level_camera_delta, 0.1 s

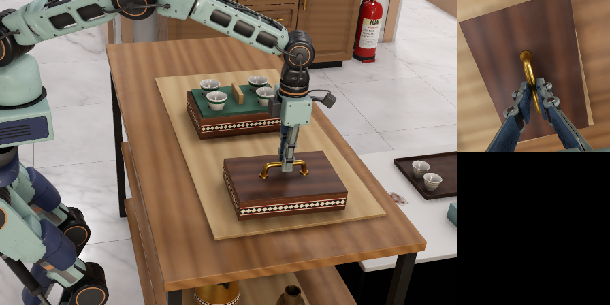R 167 786 1208, 0 100 0, 21 0 -98, 12. Base. Camera 897, 2 54 84, 100 -4 0

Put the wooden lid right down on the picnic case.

R496462516500499500488
